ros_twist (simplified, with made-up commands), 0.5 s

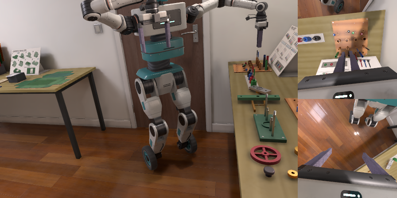R 388 -209 1076, 0 0 -100, 0 100 0, 128. L 265 665 914, 0 -1 -100, -78 62 -1, 17. Base. Camera 1389 -687 1264, -86 34 -39, 42 90 -13

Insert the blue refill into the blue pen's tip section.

right_twist: {linear: {x: 0.000, y: 0.000, z: 0.000}, angular: {x: 0.00, y: 0.00, z: 0.00}}
right_gripper: {position: 0.128}
left_twist: {linear: {x: -0.058, y: 0.079, z: -0.067}, angular: {x: 0.01, y: -0.01, z: -0.02}}
left_gripper: {position: 0.017}
cmd_vel: {linear: {x: 0.000, y: 0.000}, angular: {z: 0.000}}
